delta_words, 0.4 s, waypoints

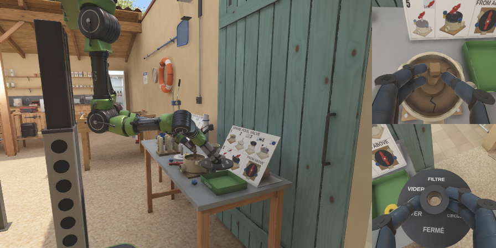R 126 292 872, 66 75 5, 7 -1 -100, 36, tips 0 -26 145, 12 27 146, -12 27 146. L 45 378 1269, 69 70 18, 26 0 -97, 23, tips 0 20 145, 12 -20 147, -12 -19 147. Base. Camera 1329, 0 17 99, 100 1 0

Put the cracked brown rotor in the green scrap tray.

R up 1 away 1 tipaway 0 close 15t500516495i500486496m500486496 L right 2 down 2 away 1 close 11t500495500i500507500m500506500 B500500500
